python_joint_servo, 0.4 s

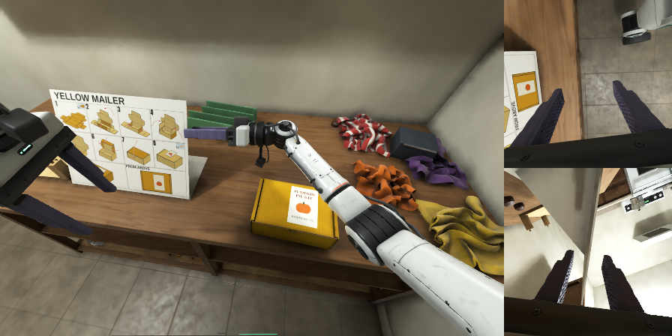R joints 47 0 -36 55 -73 55 -50, 585 169 192, 12 99 -6, -85 13 51, 44. L joints 118 79 -102 129 106 -92 -41, 331 297 215, 3 -10 -99, -100 4 -3, 77. Torso joints 379. Base. Head 0 49. Camera 148 1 535, 66 0 -75, 0 -100 0
right.servo_j([0.825, -0.007, -0.631, 0.963, -1.268, 0.951, -0.873])
right.gripper.move(0.044)
left.servo_j([2.054, 1.371, -1.788, 2.260, 1.849, -1.613, -0.718])
left.gripper.move(0.077)
torso.move(0.379)
base.move(0.000, 0.000, 0.000)
head.move(0.001, 0.850)

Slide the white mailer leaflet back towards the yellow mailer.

right.servo_j([0.866, -0.085, -0.638, 0.858, -1.267, 0.929, -0.916])
left.servo_j([2.055, 1.370, -1.787, 2.260, 1.850, -1.613, -0.717])
head.move(0.004, 0.849)
